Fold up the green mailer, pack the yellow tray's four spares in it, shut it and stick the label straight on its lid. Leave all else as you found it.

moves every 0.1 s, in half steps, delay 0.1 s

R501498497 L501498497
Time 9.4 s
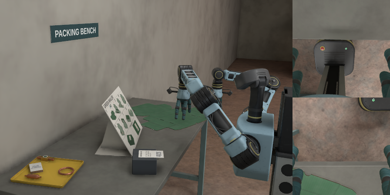C515 R605644717500600500466500406112t519434631i519566631m481566631r481434631e680604709 L550631655500600500534500594112t519566631i519434631m481434631r481566631e563592581

R501496497 L501496497
R501488497e500490500 L501488497e501490502
R501478497e500478500 L501478497e500478500
R501464497e500464500 L503464496e500464500
R501452497e500454500 L503452496e498454501
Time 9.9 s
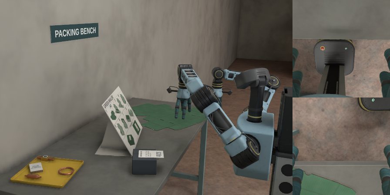C515 R605643717500600500466500406112t519434631i519566631m481566631r481434631e679603709 L550629655500600500535500594112t519566631i519434631m481434631r481566631e563591581

R501440497e498446501 L501440497e502448504
R501432497e498442501 L501432497e503444505
R501430497e498442501 L501432497e503444505
R501436497e498442501 L501436497e502444504
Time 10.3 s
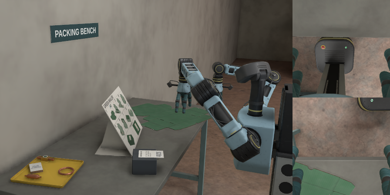C515 R605634717500600500466500406112t519434631i519566631m481566631r481434631e679595709 L550621655500600500535500594112t519566631i519434631m481434631r481566631e563583581

R501440497e500444500 L501440497e501444502
R502444499e500444500 L501446497e501444502
R502442499e500444500 L501444497e501444502
R503442496e500444500 L501442497e501444502
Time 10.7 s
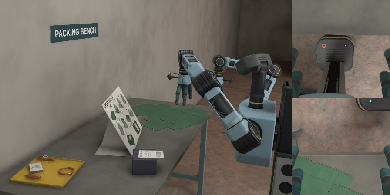C515 R605625717500600500466500406112t519434631i519566631m481566631r481434631e679586709 L550611655500600500535500594112t519566631i519434631m481434631r481566631e564574582

R503442496e500444500 L503442496e499444503
R503442496e500444500 L504442498e499444503
R501444497e499444503 L503444496e498444501
R501442497e498442501 L501444497e499444503
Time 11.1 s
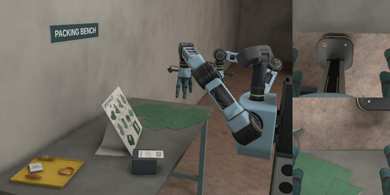C515 R605616717500600500466500406112t519434631i519566631m481566631r481434631e679577709 L550602655500600500535500594112t519566631i519434631m481434631r481566631e564565582

R501442497e498444501 L501442497e499444503
R501440497e498442501 L501442497e501444502
R501442497e500444500 L501442497e501444502
R501444497e500444500 L501444497e501444502
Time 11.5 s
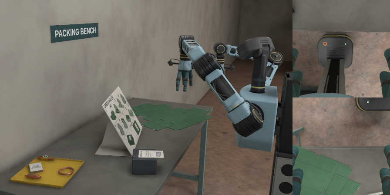C515 R605607717500600500466500406112t519434631i519566631m481566631r481434631e679568709 L550593655500600500535500594112t519566631i519434631m481434631r481566631e564556582

R501444497e500444500 L501444497e499444503
R501442497e500444500 L503442496e498444501
R501440497e498444501 L503442496e499444503
R503442496e498444501 L503442496e501444502
